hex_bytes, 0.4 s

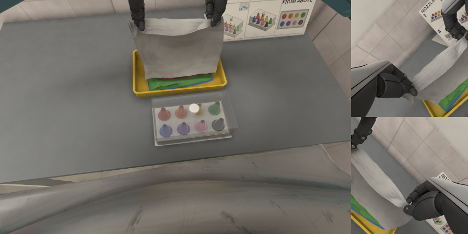R 95 283 378, 1 100 -6, -17 6 98, 0, tips 16 52 121, 20 67 124, 4 66 124. L -84 270 350, 1 100 -7, 7 -7 -99, 0, tips 11 -62 118, 20 -46 121, 4 -73 124. Base. Head -9 66. Camera 546, 0 91 41, 100 0 0

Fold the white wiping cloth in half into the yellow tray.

7E077A91F82D808800FFF80080080080080080080080080081D87A8FD7E87FF802FFF800800800800800800800800800800800800800800
